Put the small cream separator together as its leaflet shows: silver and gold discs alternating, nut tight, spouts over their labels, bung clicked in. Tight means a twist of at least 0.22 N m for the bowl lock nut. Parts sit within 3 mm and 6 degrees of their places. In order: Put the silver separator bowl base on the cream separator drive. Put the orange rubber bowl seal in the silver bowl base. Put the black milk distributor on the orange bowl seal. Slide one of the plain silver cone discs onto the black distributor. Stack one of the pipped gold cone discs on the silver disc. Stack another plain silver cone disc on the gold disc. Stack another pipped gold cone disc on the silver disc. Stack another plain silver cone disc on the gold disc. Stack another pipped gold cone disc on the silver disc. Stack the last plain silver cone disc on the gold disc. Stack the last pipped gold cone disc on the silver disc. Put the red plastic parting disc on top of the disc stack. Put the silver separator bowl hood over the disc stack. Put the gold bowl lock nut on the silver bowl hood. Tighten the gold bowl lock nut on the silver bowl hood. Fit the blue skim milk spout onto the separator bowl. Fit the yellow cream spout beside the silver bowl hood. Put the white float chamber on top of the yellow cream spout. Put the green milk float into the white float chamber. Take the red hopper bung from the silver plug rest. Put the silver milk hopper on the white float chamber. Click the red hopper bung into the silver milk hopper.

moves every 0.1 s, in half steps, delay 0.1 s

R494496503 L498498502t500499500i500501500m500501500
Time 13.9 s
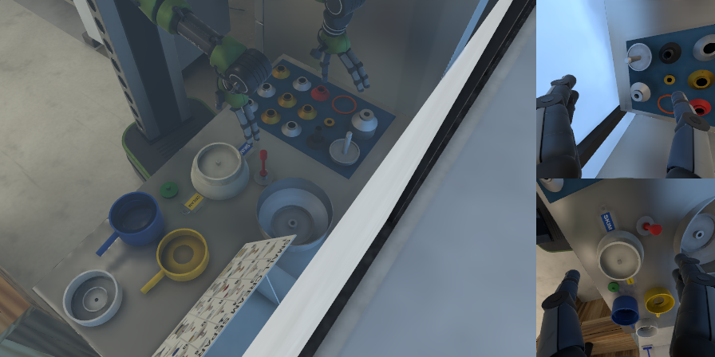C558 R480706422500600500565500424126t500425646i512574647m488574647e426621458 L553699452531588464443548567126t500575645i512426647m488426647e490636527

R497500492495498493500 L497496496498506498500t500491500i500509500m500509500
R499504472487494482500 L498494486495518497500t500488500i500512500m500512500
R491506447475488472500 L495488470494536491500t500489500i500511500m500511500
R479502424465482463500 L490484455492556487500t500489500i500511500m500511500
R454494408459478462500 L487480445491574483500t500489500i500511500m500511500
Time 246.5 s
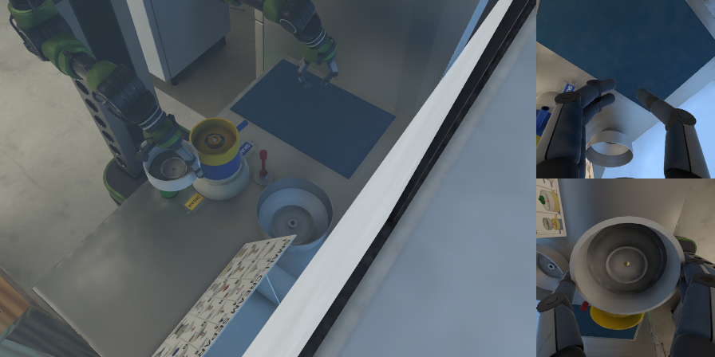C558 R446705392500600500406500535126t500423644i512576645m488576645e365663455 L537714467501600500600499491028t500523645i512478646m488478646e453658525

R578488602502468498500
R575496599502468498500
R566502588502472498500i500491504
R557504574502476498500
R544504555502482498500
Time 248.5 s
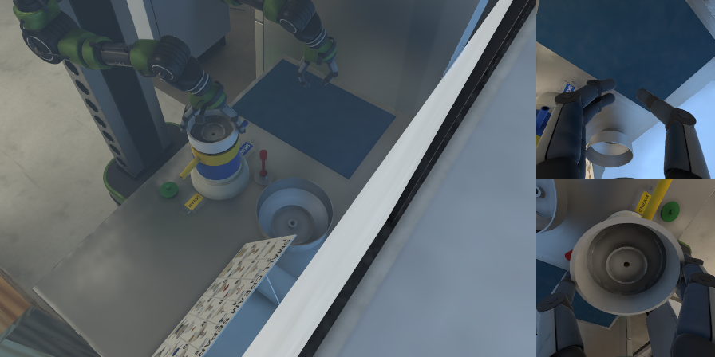C558 R465707417499600500400499508126t500423644i512576645m488576645e370663453 L537714467501600500600499491028t500523645i512478646m488478646e453658525

R500514500t500502501i500497501m500498501
Rt500499500i500501500m500501500
Rt500498500i500502499m500502499
Rt500497499i500503498m500503498
Rt500497498i500504497m500504497
Rt500494495i500506495m500507495
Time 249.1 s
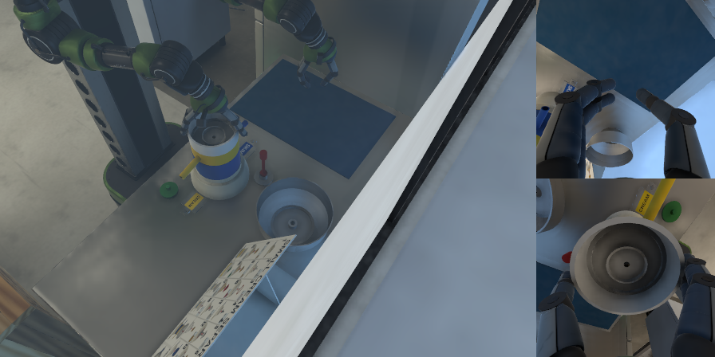C558 R466709417499600500400499508126t500419643i512580643m488579643e370663453 L537714467501600500600499491028t500523645i512478646m488478646e453658525

Rt500495497i500503498m500504498
Rt500498498m500502499
hold
Rt500501501
hold
hold
Rt500501500
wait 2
R498494500
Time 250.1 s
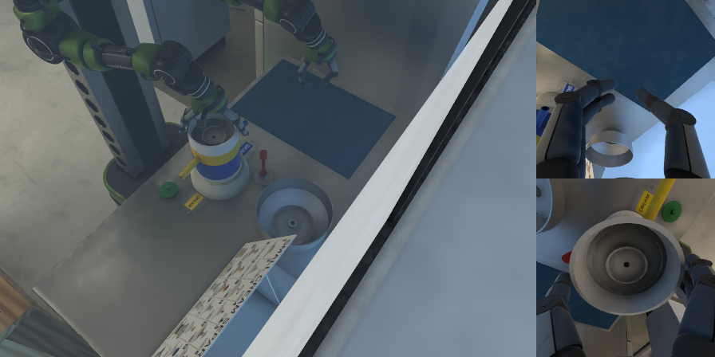C558 R466709417499600500400499508126t500416640i512583641m488584641e370663453 L537714467501600500600499491028t500523645i512478646m488478646e453658525

R498486500
R498476500
R496468503t500502502i500496503m500496503
R496460501t500510505i500488505m500488505
R492452499t500511505i500488505m500488505
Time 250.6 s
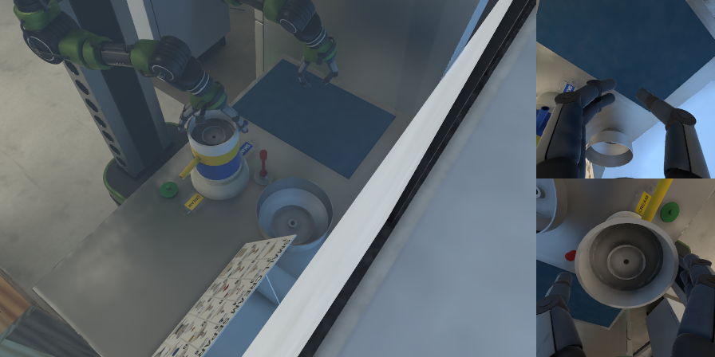C558 R465705417499600500400499508126t500419642i512579643m488580643e370663453 L537714467501600500600499491028t500523645i512478646m488478646e453658525

R483446495t500511503i500488503m500488503
R472446492t500511501i500489501m500490501
R459454487t500514501i500487501m500486501
R450464482t500513500i500488500m500487500
R442476479t500513500i500488500m500488500
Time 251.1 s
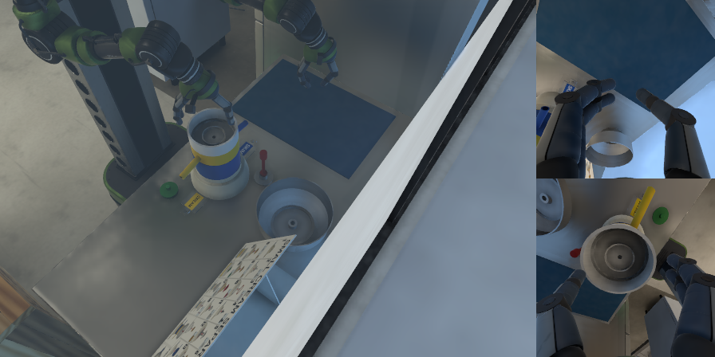C558 R460694415499600500400499508104t500439646i512560647m488560647e368663453 L537714467500600500600499491028t500523645i512478646m488478646e453658525

R439484478t500512500i500489500m500488500
R437492478500498500500t500512500i500488500m500487500
R437498478t500512500i500488500m500487500
R437506478t500512500i500488500m500488500
R438512480t500512500i500488500m500488500
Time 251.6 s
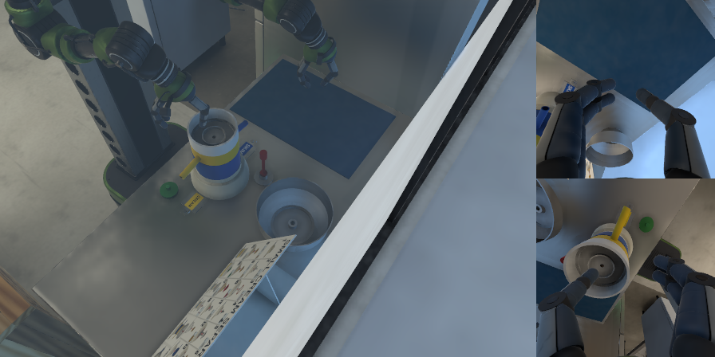C558 R447693410500600500400500507068t500457645i512543647m488542646e361663458 L537714467500600500600499491028t500523645i512478646m488478646e453658525

R440518480t500512500i500488500m500488500
R442522479500498500500t500512500i500488500m500488500
R444528479t500512500i500488500m500488500
R446532481t500512500i500488500m500488500
R451540484t500506500i500495500m500496500
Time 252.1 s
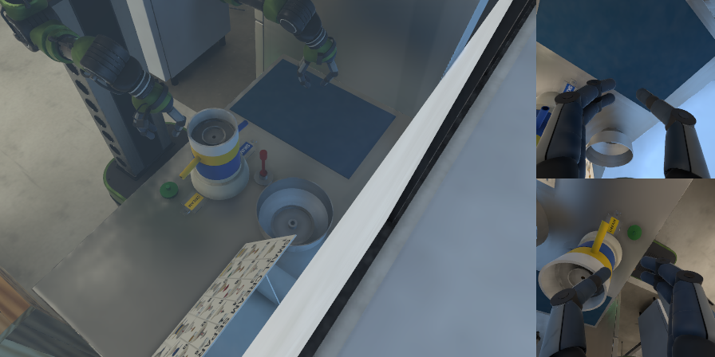C558 R434698405500600500400500506033t500474646i512525647m488525647e356662464 L537714467501600500600499491028t500523645i512478646m488478646e453658525

R457546485t500504499i500496499m500497499
R466554490t500503500i500496500m500497500
R474558492i500498500m500498500
R485562496t500506498i500496499m500496499
R492564499t500500501i500499500m500499500
